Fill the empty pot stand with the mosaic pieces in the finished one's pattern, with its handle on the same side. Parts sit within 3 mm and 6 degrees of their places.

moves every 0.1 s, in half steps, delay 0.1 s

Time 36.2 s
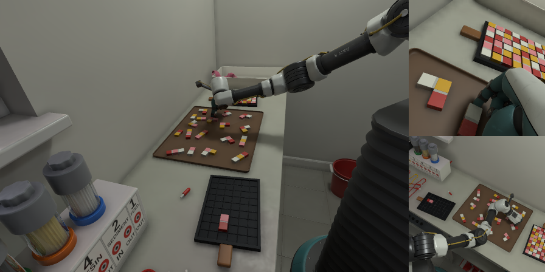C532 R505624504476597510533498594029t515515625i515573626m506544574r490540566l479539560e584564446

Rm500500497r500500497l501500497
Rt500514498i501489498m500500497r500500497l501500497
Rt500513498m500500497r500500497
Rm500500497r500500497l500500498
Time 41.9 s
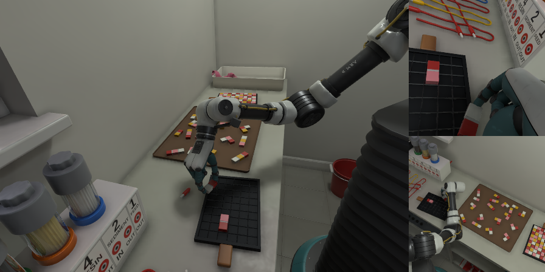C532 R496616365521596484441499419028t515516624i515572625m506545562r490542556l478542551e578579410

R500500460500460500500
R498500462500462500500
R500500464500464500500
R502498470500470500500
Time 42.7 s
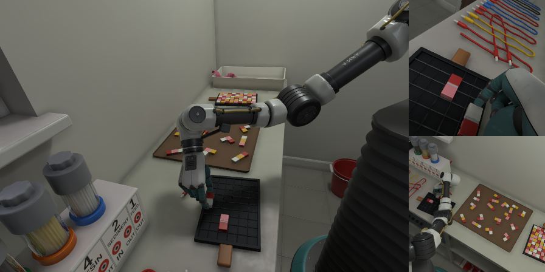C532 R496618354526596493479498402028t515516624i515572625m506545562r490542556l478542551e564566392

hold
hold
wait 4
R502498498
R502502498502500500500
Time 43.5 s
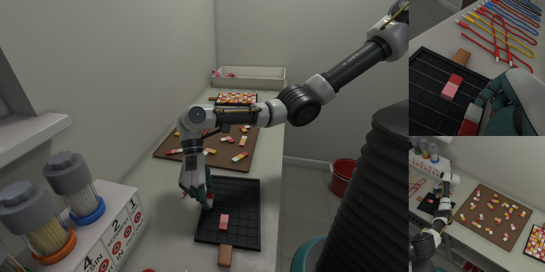C532 R496618354525597493480498402028t515516624i515572625m506545562r490542556l478542551e564566392

R502508498
R502512498
R502514498
R504512498
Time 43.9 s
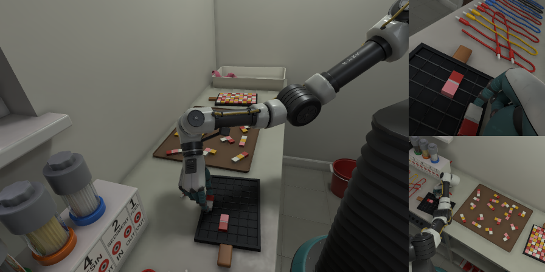C532 R495620354525597494480499402028t515516624i515572625m506545562r490542556l478542551e564566391

R504508500
R504504500t501509499i501491499r500501500
Rt500503500i500497500
Rt500499500i500501500r500499500
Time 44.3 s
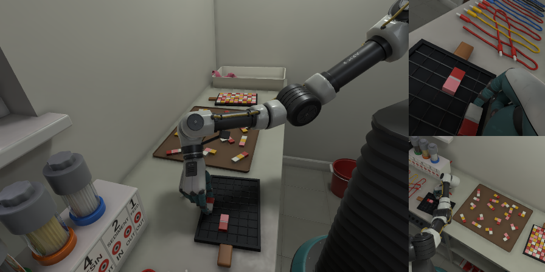C532 R495623354525597494480499402028t515516624i515573625m506545562r490543556l478542551e563565390

Rt500497500i500503500r500499500
Rt500495500i500505500
hold
Rt500499500i500504500m500499502r500500501l500499501
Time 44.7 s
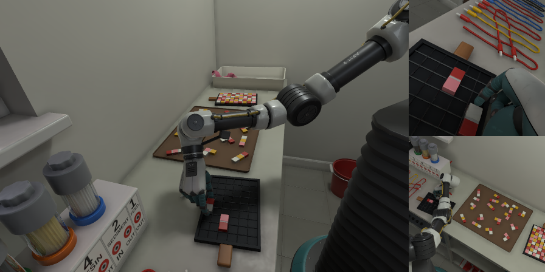C532 R495623354525597494480499402034t515512624i515577626m506545562r490542556l478542551e563565390

Rt500501500m500499505r500498503l500499503
R502494498i500502500m500499506r500499506l501498506
R502486498t500501500m500500506r500499504
R504474500t500501500m500500506r500500503l500499502
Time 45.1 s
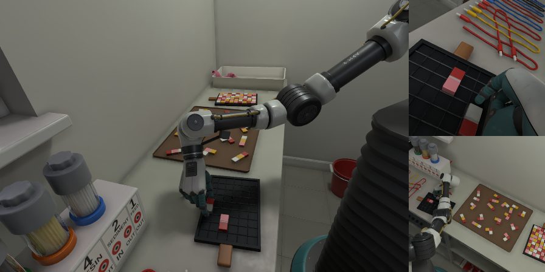C532 R495622354525597494480499402035t515512624i515580626m506544568r490540560l479540555e563565390

R504468504500502502500m500499505r500500502l500500502
R502466512500504502500t500505500i500495500m500499504r500500505l500500503
R498474526500510504500t500505500
R494480544502518506500t500505500i500495500
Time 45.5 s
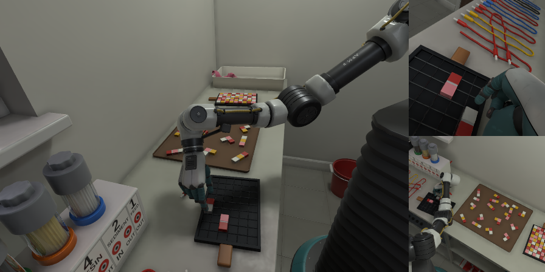C532 R495617355524597493478498403031t515515624i515578626m506543574r490540565l478539558e565567392

R492484564504526510500t500504500i500494500
R488480580504532512500t500504500
R488482588504534514500t500504500
R488482590506536514500t500502500i500496499r500500499
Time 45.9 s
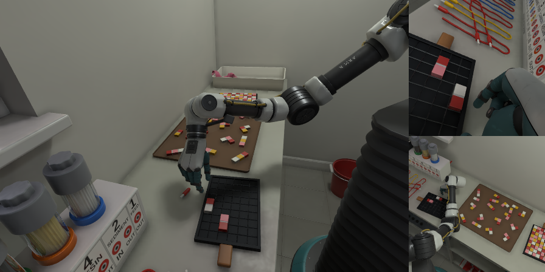C532 R492614369516598492460499408023t515520624i515572626m506543574r490540566l478539559e570572404

R488484588508536512500t500506499i501493498m500500498r500500498l500500499
R486484588508536512500t500501500i500501500m500501500r499500500l500500501
R486486588508536512500r500500501
R486488588510536512500m500500501r500500501
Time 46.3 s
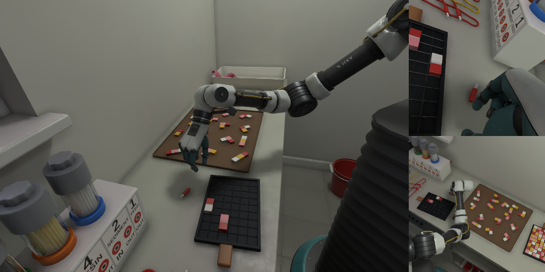C532 R489611387505600494439498421018t515523624i515569625m506544574r490540566l478539559e576575420

R486492586510536512500i500501500
R486494588512536510500
R486496588512536510500
R486498588514536510500
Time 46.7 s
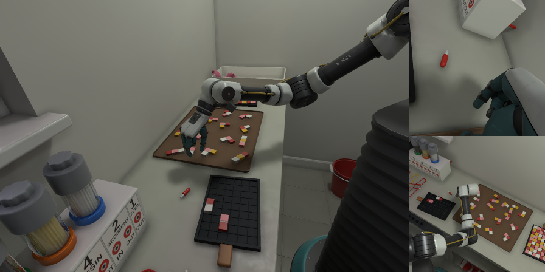C532 R485611407497600502419498441020t515522624i515571625m506543574r490540566l478539560e583572435

R486500586514536508500
R484502586514536508500
R484504584514534508500
R484506588514536506500
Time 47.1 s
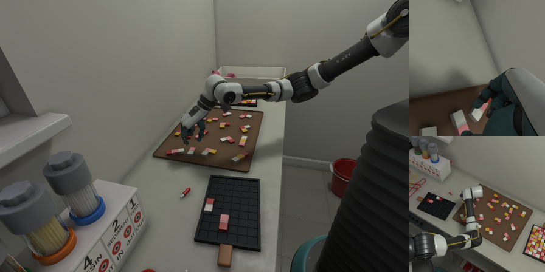C532 R481611423493599511408498460020t515522624i515571625m506543574r490540566l478539560e585571439

R484508586514536504500
R482510586516536504500
R484512586516536504500
R484514584516536502500
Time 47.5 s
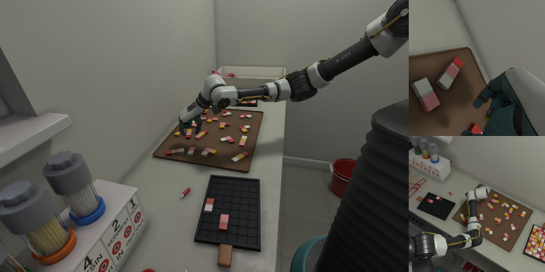C532 R478614441495597522401498484020t515522624i515571625m506543574r490540566l478539560e585570440

R486512572514530502500
R488508556512524500500
R494504536508516500500
R498500522506510500500
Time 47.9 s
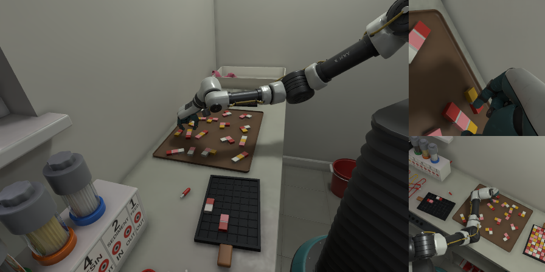C532 R475616455499595531400498503020t515522624i515571625m506543574r490540566l478539560e580570435

R500498510
hold
hold
hold
R502506496500500502500
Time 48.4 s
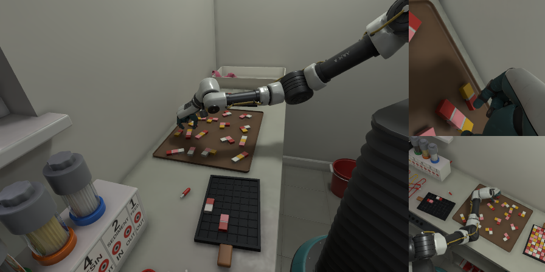C532 R474617457500595533400498506020t515522624i515571625m506543574r490540566l478539560e578569434

R502516494
R502522496
R502518496
R502514498
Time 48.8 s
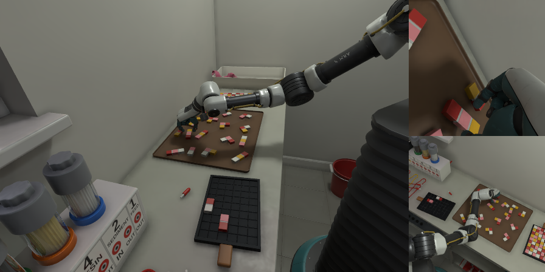C532 R474621457500595532400497506020t515522624i515571625m506543574r490540566l478539560e578570432

R502510500
R502506500
R504504498
hold
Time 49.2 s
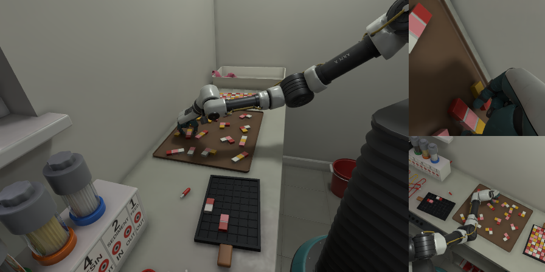C532 R474623457500595532400498506020t515522624i515571625m506543574r490540566l478539560e578571431

hold
hold
R502496500t500505500i500496500
hold
Rt500505500i500496500
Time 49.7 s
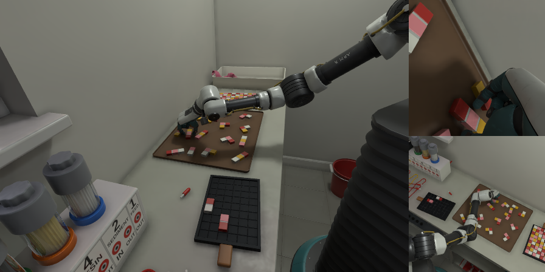C532 R474624457500595532400497506017t515524624i515570625m507543574r490540566l478539560e578571430

Rt500504500i500495500
Rt500504500
Rt500504500i500495500
Rt500504500i500495500
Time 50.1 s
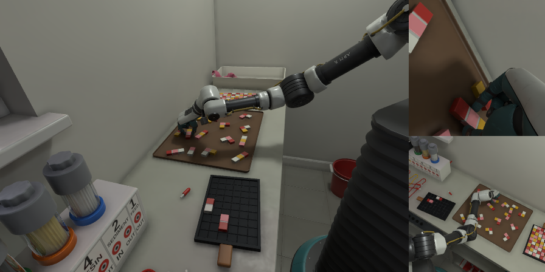C532 R474624457500595532400497506010t515529624i515565625m507543574r490540566l478539560e578571430

Rt500501500i500499500
Rt500505498i501495498m500500499r500500499l501500499
Rt501509497i502491497m500500497r500500497l501500497
Rt501511497i502489497
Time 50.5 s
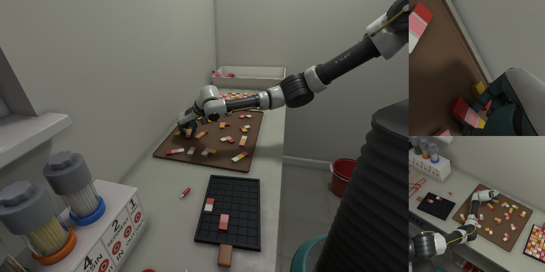C532 R474624457500595532400497506008t515530624i516563625m507543574r490540566l479539559e578571430

Ri501490497m500500497r500500497l501500497
R504490498t501511497i501490497m500500497r500500497l501500497
R504480498m500500497r500500497
R504468498m500500497r500500497l500500498
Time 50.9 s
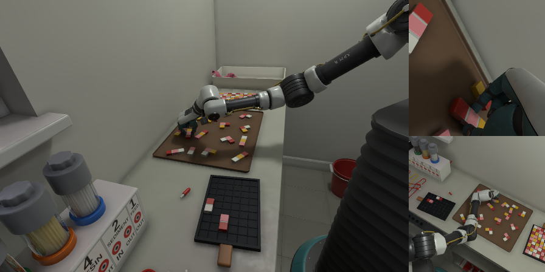C532 R474623457500595532400498506007t515531624i516563625m507544570r490540562l479539555e578571431

R504462498500498502500m500500497r500500497l500500498
R508464498500492500500
R512472496500484500500m500500497r500501498l500501498
R518482492500476500500
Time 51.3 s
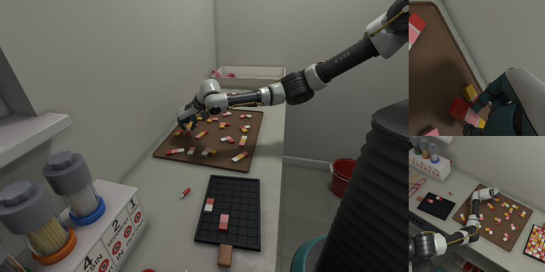C532 R475617457498595532400497502007t515531624i516563625m507544566r491540559l479539553e579570434

R524486490500466500500
R528488488500460500500m500501498r499501499l500501499
R530488488500458500500
R530488486500460500500
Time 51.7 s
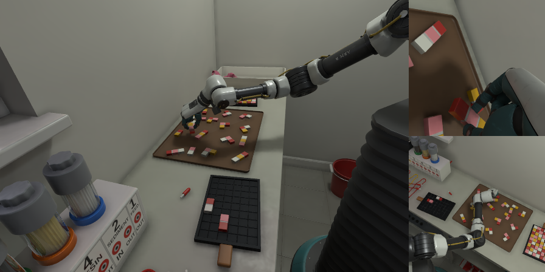C532 R479615455490594532402497479008t515531624i516563625m507544564r490541557l479541552e586568444

R530488486500458500500r500501499l500501499
R528488488498458500500
R528488488498458500500
R528490488498458500500
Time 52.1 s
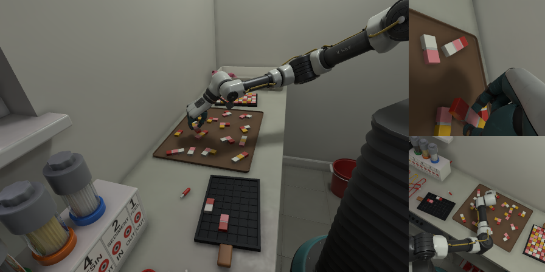C532 R484614452481594527414497449008t515531624i516563625m507545563r490542556l478542551e593557458

R528490488500460500500
R528490488500460500500
R528492488500458500500
R528492488498458500500
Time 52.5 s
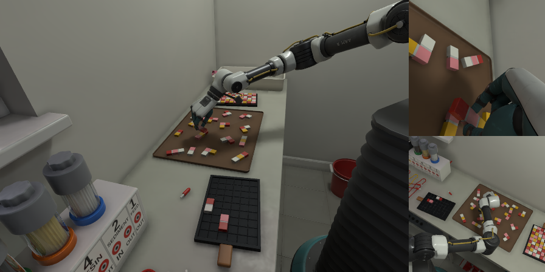C532 R489613450474594521429497429008t515531624i516563625m507545563r490542556l478542551e594548464

R528492488498460498500
R528494488500458498500
R528494488500458498500
R528494486500458500500
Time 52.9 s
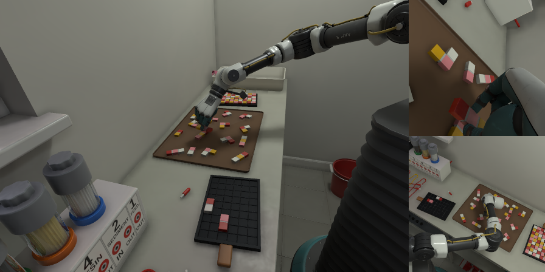C532 R493612448470594513453497412008t515531624i516563625m507545563r490542556l478542551e593539467

R528494486500458500500
R528496488500458500500
R528496488498458500500
R528498488500458500500
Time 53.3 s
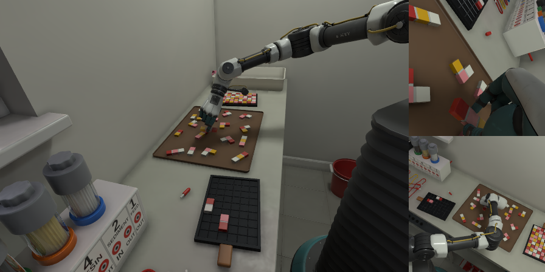C532 R498612445467594504480497402008t515531624i516563625m507545563r490542556l478542551e591538467

R528498488500458498500
R528500488500458498500
R528498488500458500500
R528500488500460500500
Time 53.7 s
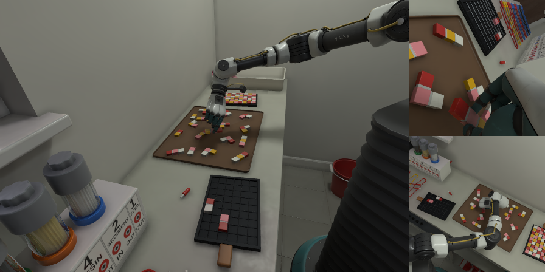C532 R503613443468594494509497400008t515531624i516563625m507545563r490542556l478542551e590542464

R526500488500460500500
R526500488500458500500
R526500488502458500500
R526502488502460498500
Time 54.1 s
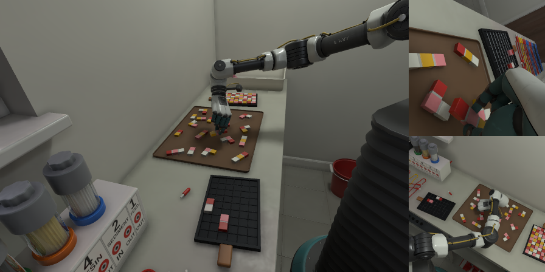C532 R508613440470594485537497407008t515531624i516563625m507545563r490542556l478542551e587547461

R526502488500460498500
R524502488500462500500
R520500490500468500500
R516498492502478500500
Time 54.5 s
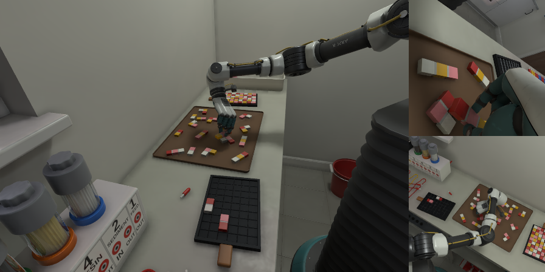C532 R513614438476594477562497422008t515531624i516563625m507545563r490542556l478542551e583553455

R512498494500486500500
R508496496500492500500
hold
hold
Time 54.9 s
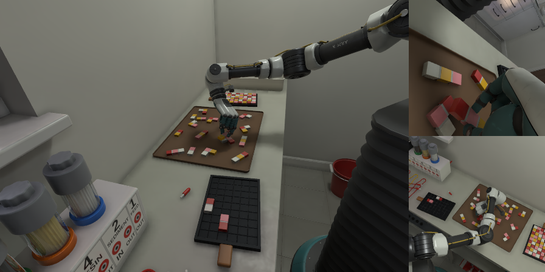C532 R515615437478594475568497426008t515531624i516563625m507545563r490542556l478542551e583554454

hold
B500500503
B500500512
B500500525
B501500538
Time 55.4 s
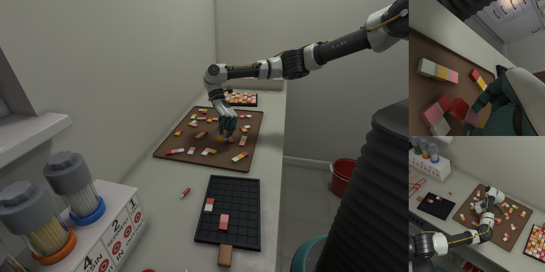C532 R512615432479594474570497429008t515531624i516563625m507545563r490542556l478542551e579554451

B501500548
B501500558
B501499566
B501499571
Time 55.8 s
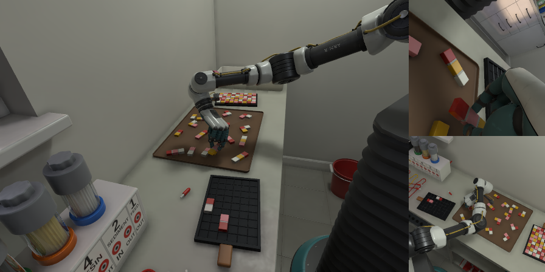C532 R502615411483594472580497440008t515531624i516563625m507545563r490542556l478542551e568554441

B501500574
B502500574
B502500572
B501500568
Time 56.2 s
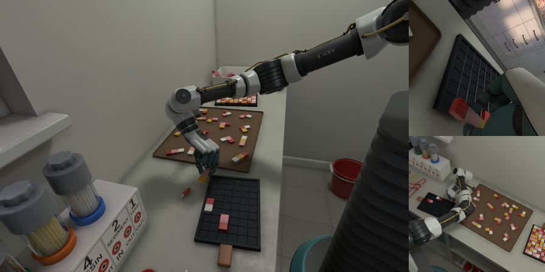C532 R493615375490594469591497459008t515531624i516563625m507545563r490542556l478542551e551554420

B501500561
R504496502 B501499553
B501499543
B500500530
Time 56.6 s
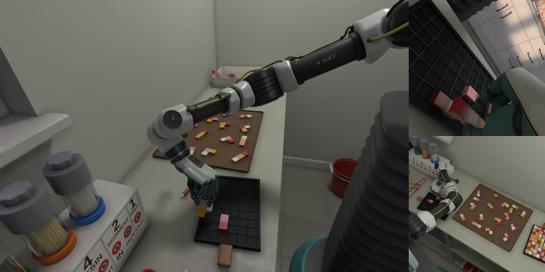C532 R492615346495594467597497476008t515531624i516563625m507545563r490542556l478542551e541554400

B500500517
hold
hold
hold
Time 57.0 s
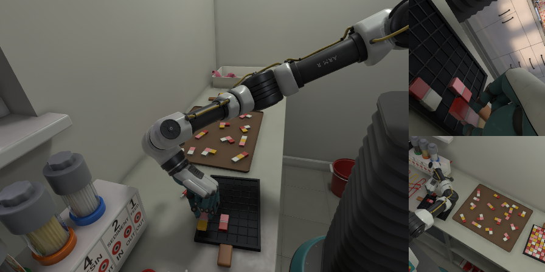C532 R493615339497594467598497481008t515531624i516563625m507545563r490542556l478542551e538554393

hold
hold
R504506515502502501500
R503516527502504501500
R504514525
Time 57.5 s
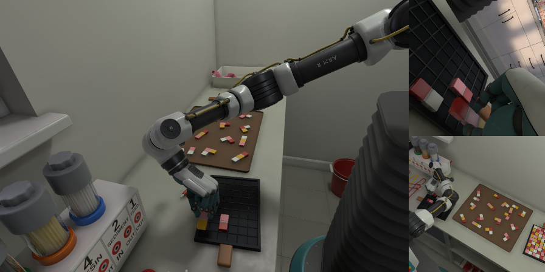C532 R493615340496594467598497480008t515531624i516563625m507545563r490542556l478542551e538554394

hold
hold
hold
hold
hold
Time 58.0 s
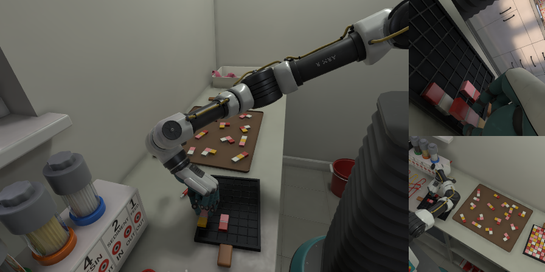C532 R493618343496595468598497479008t515531624i516563625m507545563r490542556l478542551e539553396

R504496498
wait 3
R503496490
R504498481500498503500
R504500478
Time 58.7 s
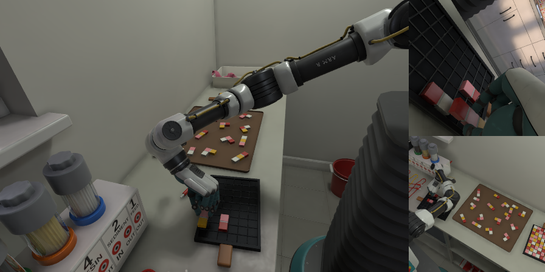C532 R493618342496595468598497479008t515531624i516563625m507545563r490542556l478542551e539554395

R503500485t502511497r500501499
R503504492
R503510500500500500500
R504512501
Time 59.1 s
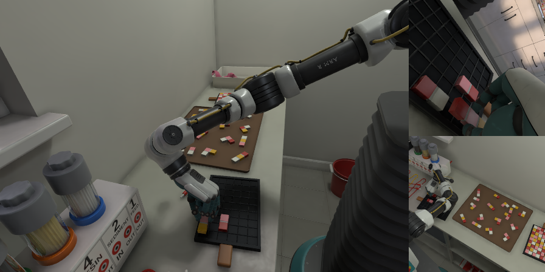C532 R493619339495595468598498480008t516531624i516563625m507545563r490543556l478542551e539556391

R504510501
R503504500
R502502501t501508498i501492498
Rt500503499i500497499
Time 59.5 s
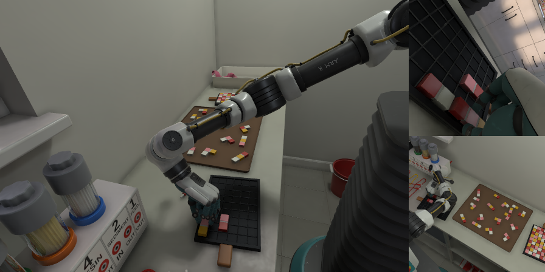C532 R493621339495595468598498480008t516531624i516563625m507545563r490543556l478542551e540557390

R504498501t500499500i500501500
Rt500497500i500503500
Rt500496500i500503500
hold
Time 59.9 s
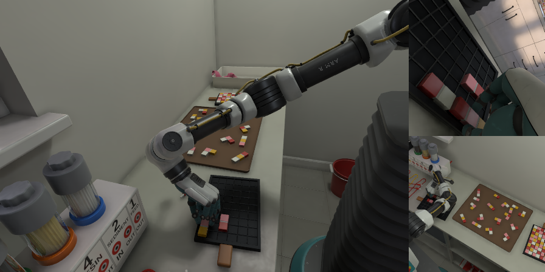C532 R493622339495595468598498480010t516529624i516565625m507545563r490543556l478542551e540558390

Ri500502500m500499504r500499502l500499501
Rt500499500m500500506r500498506l501498505
R503494500m500500506r500499504l500498504
R503484500t499499500m499500506r500498504l501498504
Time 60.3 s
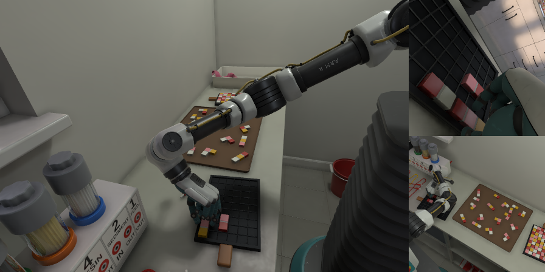C532 R493622339495595468598498480014t516527624i515567625m507544566r490542558l478541552e540558390

R504476501m499499505r500499505l500499504
R509470502
R517472500503500500500t500496500i500503500m500500502r500501503l500500503
R534478500508500499500i499503500r500500502
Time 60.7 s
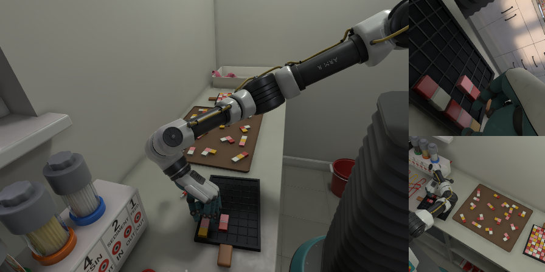C532 R493619339495595468598498480015t515526624i516568625m506543573r490540564l478539558e539556392

R553484502517500497500
R569486511526500495500m500500501
R573488522533500492500
R554494532533500492500
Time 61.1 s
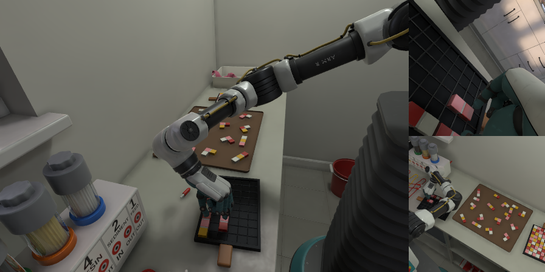C532 R502616340497598478598499480020t515522624i515571625m506543574r490540566l478539559e540552400

R526502536526500495500
R508504530518500496500
R502502521511500495500
R500498510
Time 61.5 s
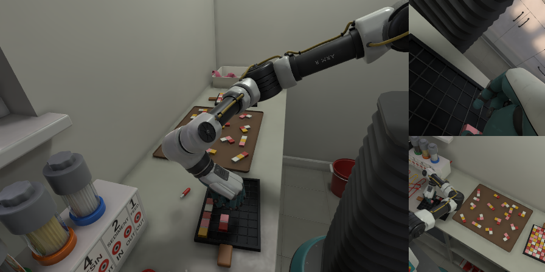C532 R509616348501600497598498479020t515522624i515571625m506543574r490540566l478539559e540551403

R502496504503498500500
hold
hold
hold
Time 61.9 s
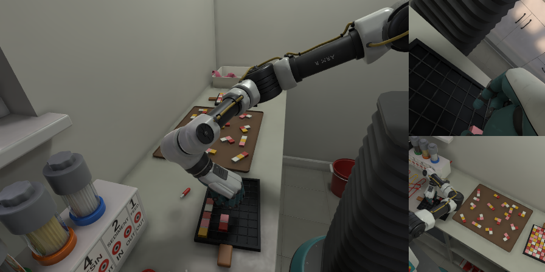C532 R509616349502600500598498480020t515522624i515571625m506543574r490540566l478539559e540552402

B498500499
B491498497
B481496493
B470494489
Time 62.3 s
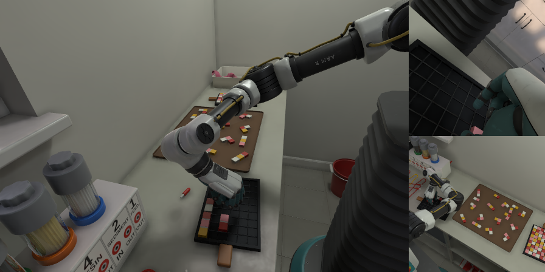C532 R509616350502600500598498480020t515522624i515571625m506543574r490540566l478539559e541552404

B461492485
B454491482
B449490480
B445490479
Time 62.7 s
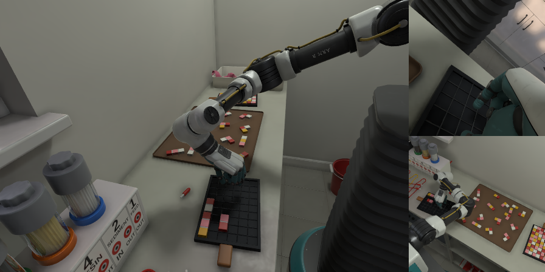C532 R514616373502600500597498476020t515522624i515571625m506543574r490540566l478539559e548551425

B444490479
B443490478
B445490479
B448490480
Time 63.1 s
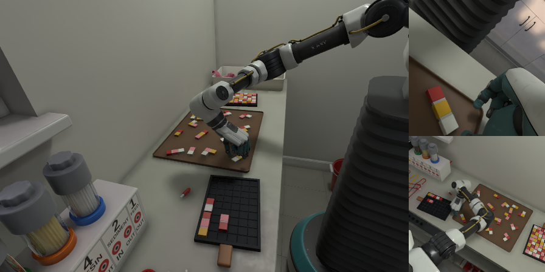C532 R523616405502600499595498469020t515522624i515571625m506543574r490540566l478539559e560552455

B454491482
B461492485
B470494488
B479496492
